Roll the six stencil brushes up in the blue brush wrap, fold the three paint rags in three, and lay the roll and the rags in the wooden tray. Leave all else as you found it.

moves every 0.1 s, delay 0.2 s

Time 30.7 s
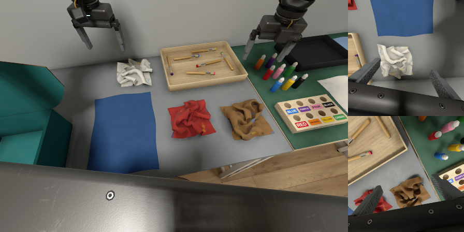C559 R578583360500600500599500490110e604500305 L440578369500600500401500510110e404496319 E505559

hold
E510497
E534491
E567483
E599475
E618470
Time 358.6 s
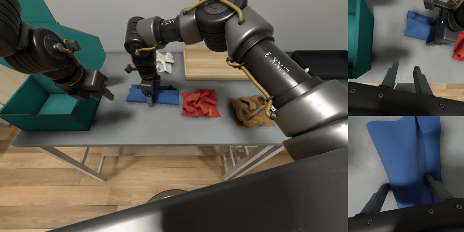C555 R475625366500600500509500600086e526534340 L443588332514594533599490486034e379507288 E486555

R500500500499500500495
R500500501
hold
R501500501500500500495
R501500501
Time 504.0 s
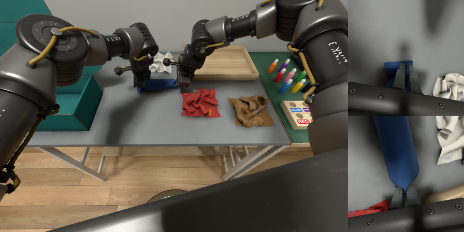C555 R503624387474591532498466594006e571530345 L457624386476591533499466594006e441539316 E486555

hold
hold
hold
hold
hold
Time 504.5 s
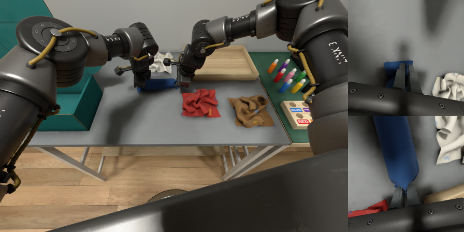C555 R503624387474591533498466594006e572530345 L457624386476591533499466594006e441539316 E486555

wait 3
R500499500500500500523 L500499500500500500524
R500498500 L500498500
R500497500 L500497500
R500496500 L500497500
hold
R500499500 L500498500
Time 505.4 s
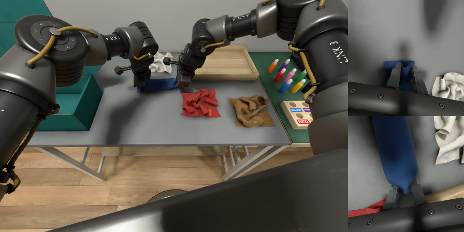C555 R503623387474591533498466594029e572529345 L457623386476591533499466594030e441539316 E486555

R501495499 L501494498
R503489496 L503489496
R505481493e508483495 L505482493
R507476491 L506476491
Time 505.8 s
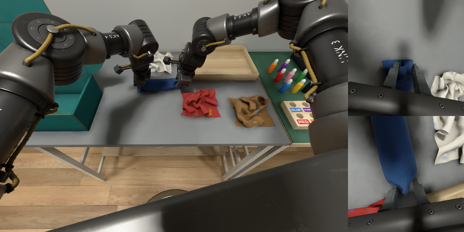C555 R504621386474591533498466594029e573528344 L458621385476591533499466594030e441537316 E486555

R507473490499500500500 L508473489
R507474489498500499500 L509474487499500499500
R507477491 L510478488498501498500
R506482492498500499500 L509482490497501498500
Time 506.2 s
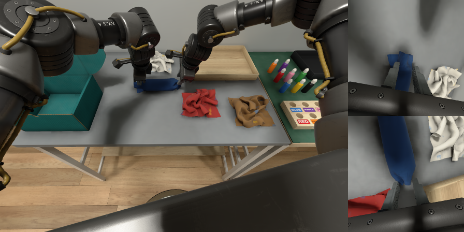C555 R506611382474591532498466594029e577520342 L460611381476591533499466594030e439529315 E486555

R505486494498501499500 L507486492
R504489495 L506489494498500499500e503487496
R502494497 L503494496499500499500
hold
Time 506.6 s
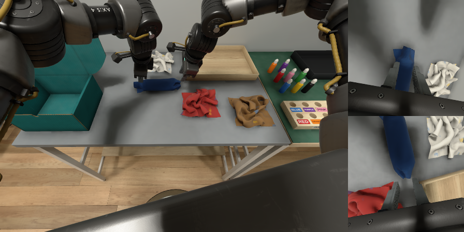C555 R509605380475592530498468595029e579516340 L464605378478593530499469595030e439524314 E486555

hold
hold
hold
B500500499
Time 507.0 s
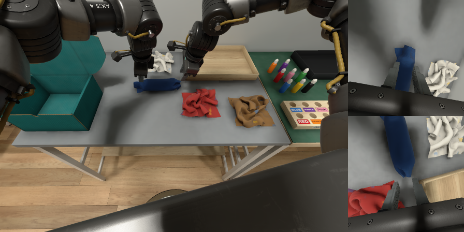C555 R509604379475592530498469595029e579515340 L464605378479593530499469595030e440523313 E486555

B503500490
B508500475
L502501501 B513500457
R503501502 B517499443
L504501501 B520499435
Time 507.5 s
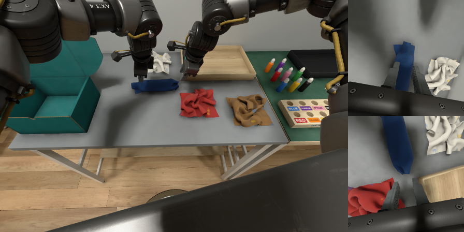C554 R509604380476592530498468595029e582515340 L464604378479593530498469595030e442523316 E486555

R503500500 B521499434
B519499439
B516499448
L499499499 B512499461
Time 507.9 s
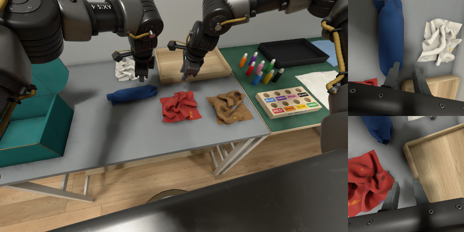C555 R509604379475592530498469595029e582515339 L464605378479593530499469595030e442523315 E486555

R498499499 L499499499 B506500480
L498499499
R496498498 L496498498
hold
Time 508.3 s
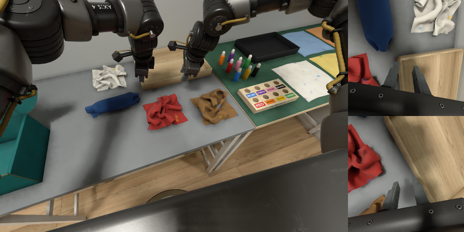C555 R509605379475592530498469595029e579516339 L464605377478593530499469595030e439523313 E486555

L500500500
hold
hold
hold
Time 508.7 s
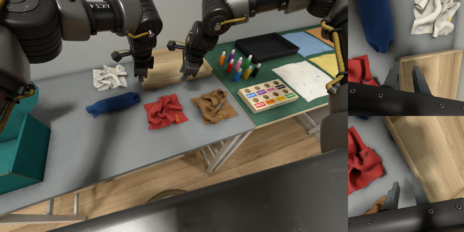C555 R509604379475592530498469595029e579515340 L464604378479593530499469595030e440523314 E486555

hold
R499500499501497499500 L500500498499502500500
R499501499501493498500 L501501497499505501500
R498501498502490496500 L501501495498507501500
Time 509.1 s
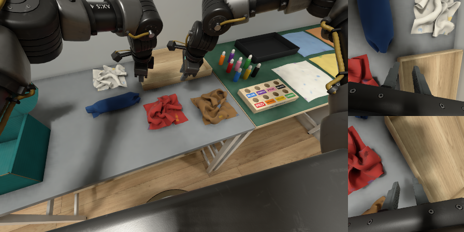C555 R509604379476592530498468595029e579515340 L464605378479593530499469595030e440523314 E486555

R497501497502487495500 L501501494497509501500
R497501496503484495500 L501501493497511501500
R497502497503482495500 L502502492497513501500
R497502497503482494500 L503502491496513501500
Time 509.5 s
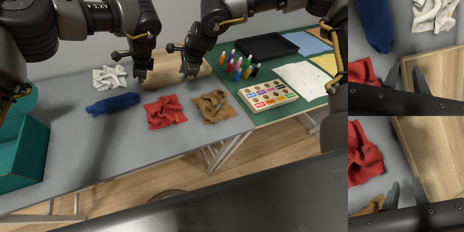C555 R508605379476593529482467592029e577515340 L464605376481594529509472596030e437522313 E486555

R496502496503482494500 L502502491496513501500
R496502496503481494500e492494499 L501502491496513501500
R496502496503481494500 L502502491497514501500
R497502496503481494500 L502502491497514501500
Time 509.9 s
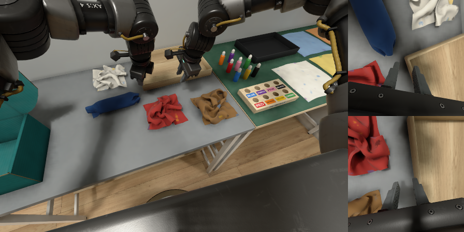C555 R506606377476593527457465583029e575514340 L465606372484595528527477594030e434520313 E486555

R497502496503481494500 L502502491497513501500
R497502496503481495500 L502502491497513501500
R496502496503481495500 L502502491497514501500
R497502496503481495500e497504502 L502502491497514501500
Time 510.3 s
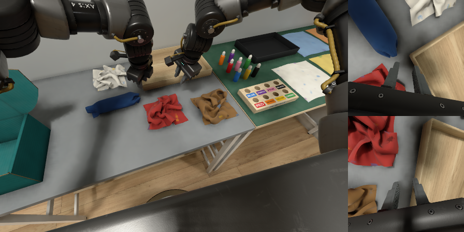C555 R505606376477594524433467567029e572512340 L466607369488596526544481588030e431519312 E486555

R496502497503481495500e497505502 L502502491497513501500
R497502497502481495500e496502501 L502502492498513501500
R497502496502481495500 L502502492498513501500
R497502496503481495500 L501501491498514500500
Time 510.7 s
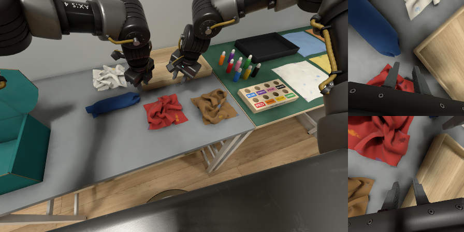C555 R504607374478595522416470545029e571513340 L467608365491597524561486578030e428518312 E486555

R496502496503481495500 L501501491498514500500
R496502496503481496500 L501502491498513501500e496495498
R496502496502481496500 L502502491498513501500e497495498
R498502496502481496500e497502501 L503502491498513500500e496496498
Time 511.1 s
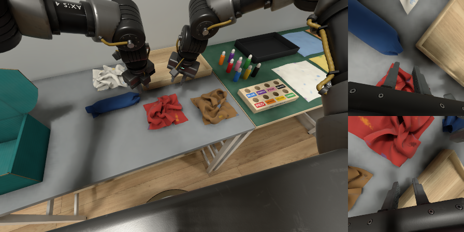C555 R502608373479596520405475520029e568512340 L467608362495597523575488565030e426516311 E486555

R497501497503481496500e498505502 L503502491498513500500
R496502497503482496500 L501502492498513500500
R497502497502483496500 L501502493499512500500
R497502497501485497500 L501501494499510500500
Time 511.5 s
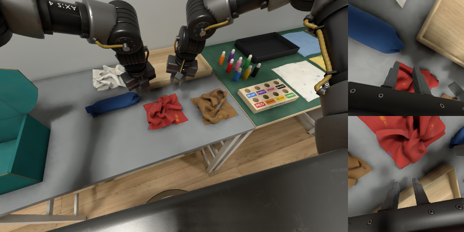C555 R501609372479596518402480493029e567513341 L468609358498598521585490551030e424515310 E486555

R498501497501487498500 L501501494499509500500
R499501498501489498500 L502501494499508500500
R499501498502491498500 L501501495500506500500
R498501499501493499500 L501501497500505500500
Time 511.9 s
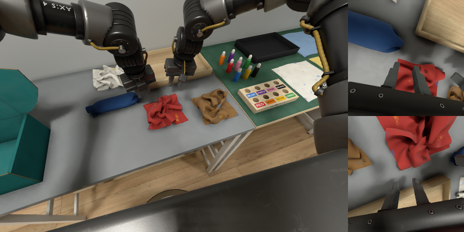C555 R500610370480597515405484473029e565513341 L469610356501598520592491539030e422514310 E486555

R498500499501495499500 L500500498500504500500
R499500499500497500500
hold
hold
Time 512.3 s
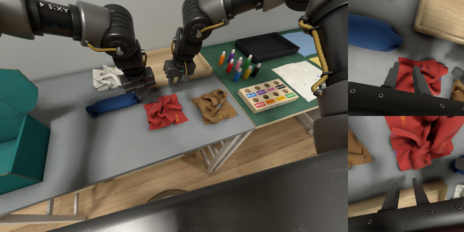C555 R499610370480597515408487464029e564512341 L469610354503598520594491532030e421514310 E486555

hold
R502500492499500499500 L502500493501501501500
R505499483498500497500 L504499486503503502500
R507499474497500496500 L506498478505505502500
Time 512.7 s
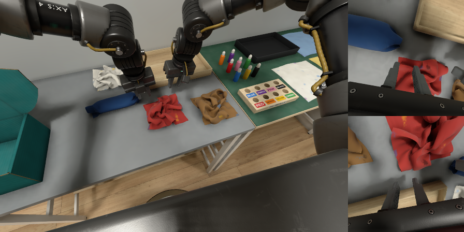C555 R499610370480597514408486464029e565512340 L469610354503598520594491532030e421514310 E486555

R509499467496500496500 L508498472507506503500
R510499460495500495500 L510498467508507504500
R512499457495500494500e497489495 L511498464509508505500e516485496
R512499457495499494500e495489495 L511498464509507505500e521485496
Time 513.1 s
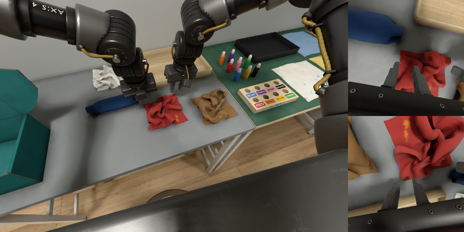C555 R502610359485598510407489464029e565510339 L472610345501596527597492525030e422510308 E486555

R511501460495500494500e494492497 L510499467508507505500e525488497
R508507467495500494500e491499500 L509505472507506504500e527496500
R505513475496500495500e487504502 L508512478506505503500e529503502
R503517482498500496500 L506518484505504503500
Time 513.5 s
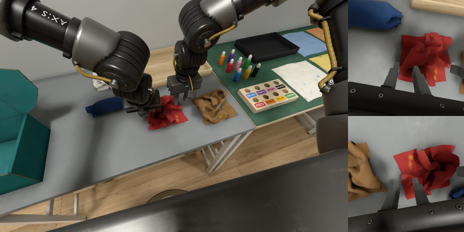C555 R507610342493600504407494465029e563507338 L476609332498592539599496514030e432506308 E486555

R502517487499500496500 L505517488504504503500
R501514491499500497500 L504514491503503502500
R500511494499500498500 L503510493502502501500
R500506497 L502506496
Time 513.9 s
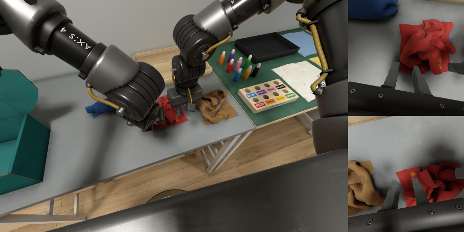C555 R508617335499600501406499465029e557510339 L478615325497589545600499508030e442510309 E486555

hold
L500500500
hold
hold
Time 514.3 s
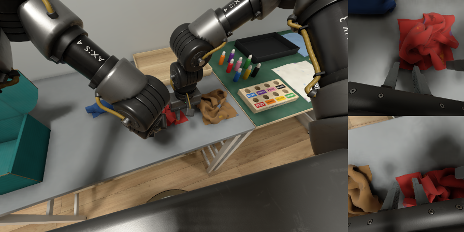C555 R508619334500600500406500465029e556511340 L479618324497588547600500507030e444511309 E486555

R500504500500499500496 L500505499500500500496
R501508500 L499509499e499514505
R501511501500499500500 L499512500e497518507
R501510501500499500500 L499511501e495519507
R500509501 L499509503e497515505
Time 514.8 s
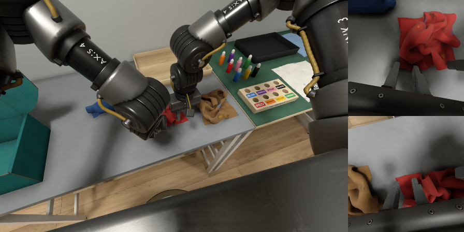C555 R508621334500600500407500464025e556513341 L478620323497588547600500507026e443515311 E486555

R500508500 L499507504
R500507500 L499506505
R500506500 L499505505
R500504500 L499504503
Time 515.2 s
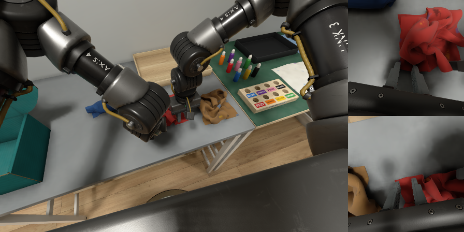C555 R508624334500600500407500463025e555516342 L478623325497588547600500507026e442520313 E486555

R500503500 L500503502
hold
hold
R500502500 L500501500
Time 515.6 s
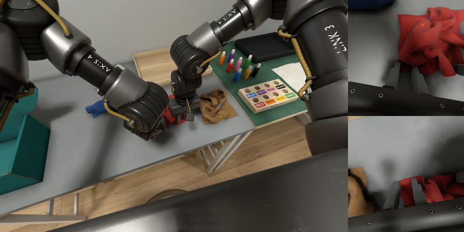C555 R508626334500600500407500463025e555517342 L478625326497588547600500507026e441521313 E486555

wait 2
L500499500
L500497501499499500500
L499496503499495500500
L499498505498491500500
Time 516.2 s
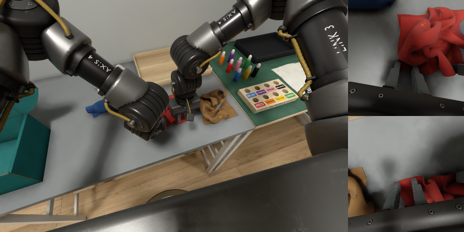C555 R508626334500600500407500463025e555517342 L478625326497589546600500507026e441521313 E486555

L499502503
L499505501
L499504500
hold
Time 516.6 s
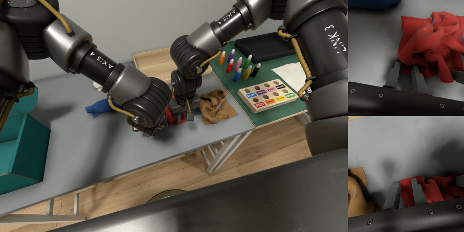C555 R508626334500600500407500463025e555517342 L478625327493589544599500515026e442521313 E486555

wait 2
R500502500500499500497 L500502500500499500497
R501502500
hold
R501502500500500499497 L500502501500501500497
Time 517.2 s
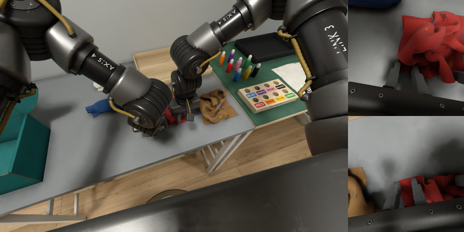C555 R508626335500600500407500463022e555517342 L478625327493589545599500516023e442521313 E486555

hold
R500502500500500500497 L500502500500500500497
hold
R501502500499500500497 L500502500499500500497
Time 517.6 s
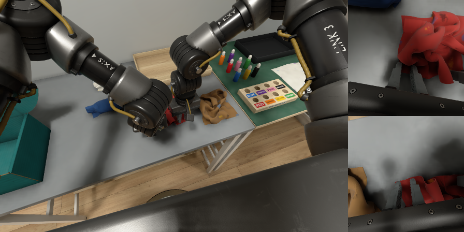C555 R509626335500600501407500463017e555517342 L478625327493589545599500516018e442521313 E486555

hold
R500502500500500500497 L500502501500500500497
hold
R500502500500500500497 L500502500500500500497
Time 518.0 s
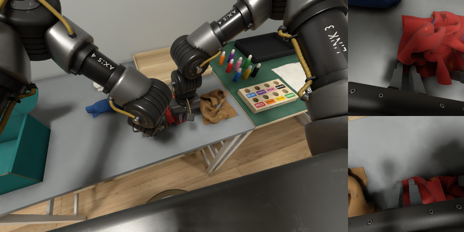C555 R509626335500600500407500463011e556517342 L478625327493589545599500516013e442521313 E486555

hold
R500502500500500500497 L500502500499500500497
hold
L500502500500500500497
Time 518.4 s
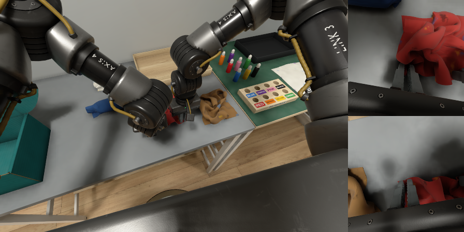C555 R508626334500600500407500463002e555517342 L478625327493589545599500516004e442521313 E486555

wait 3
R501502501
L501502501499501500508
hold
R501502500
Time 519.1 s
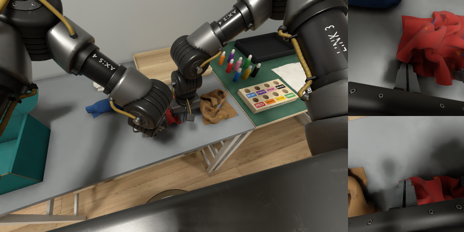C555 R509626335500600500407500463002e556517342 L478625327493589545599500516002e442521313 E486555

R502502501 L501502500
hold
R502502501 L502502501
hold
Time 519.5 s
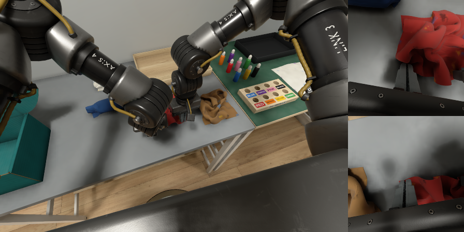C555 R509626335500600500407500463002e556517343 L478625327493589545599500515002e442521313 E486555

R502502501 L502502501500500500500
hold
R502502501 L502502500
hold
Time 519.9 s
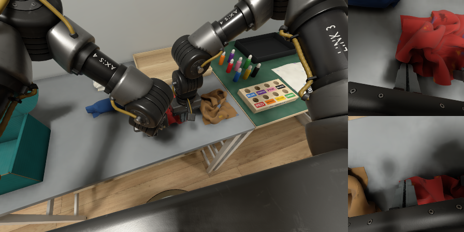C555 R509626335500600500407500463002e557517343 L479625328493589545599500516002e443521313 E486555

R502502501 L502502500
hold
L502502501
R502502501
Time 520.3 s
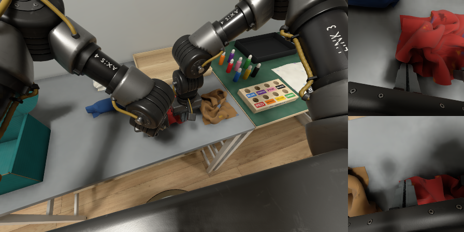C555 R510626335500600500407500463002e557517343 L479625328493589545599500516002e443521313 E486555

L502502501
hold
hold
R501502500
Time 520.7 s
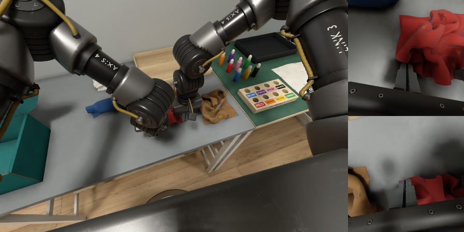C555 R510626335500600500407500463002e557517343 L479625328493589545599500516002e444521313 E486555

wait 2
R501498500500500499497 L501498500500500500505
R501494500 L501494500
R500488501500500500500 L500488500
R499483501500500501505 L499483500499500499500
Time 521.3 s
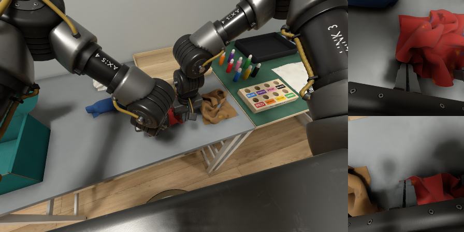C555 R510625335500600500407500463002e557516342 L480624327493589545599500516002e444520312 E486555

R498478501 L498478500498499498500
R498475503500501502500e508480492 L496475502497499497500
R496470505500501503500 L494472502496498496500
R496467507500501504500 L491468503495498495500
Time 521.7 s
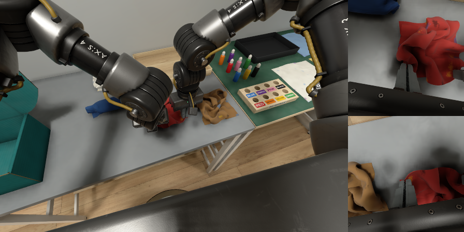C555 R510617336499600501407499463002e560510340 L479616328494590543599498516002e438514311 E486555

R495463508500500504500 L490465503494497494500e463474486
R495462509500501504500 L490463503493497494500
R494460508500501504500 L491461502493497494500
R495460507499501504500 L492460502493498494500
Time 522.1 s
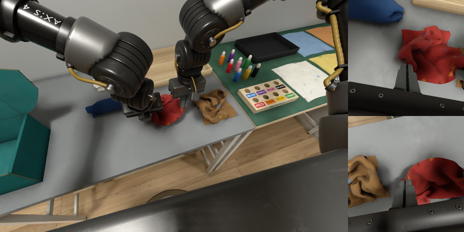C555 R508602339493600501407494464002e566501335 L475602329500594535598492520002e424504306 E486555

R496460505499500503500e512478485 L492460502493498495500
R497460504499500502500e510478484 L492461502493498496500
R497460504500500502500e509479484 L493461501494497496500
R497460504500500503500e509482485 L493460501494497496500
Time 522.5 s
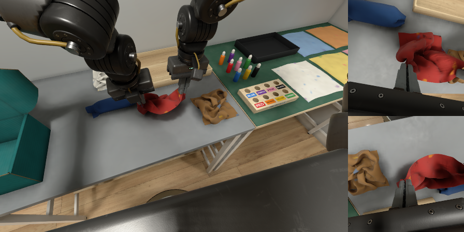C555 R506586341489599500407489465002e571493329 L472586330506596526596488524002e412496299 E486555

R497461504500501503500e508483485 L493461501494498496500
R497463504499501502500e506485486 L493463502494498496500
R497467504499500502500e504487487 L494466502494498497500
R497470504499500502500 L495469501495498497500
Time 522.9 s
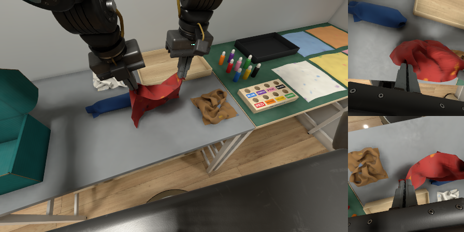C555 R505570343485599500407486465002e574486323 L469570330511598518595484529002e406490292 E486555

R499475503 L496475501496498498500
R499478502500500501500 L496479501496498498500
R498483501500500501500 L497484501
R499488501 L498488500498499499500
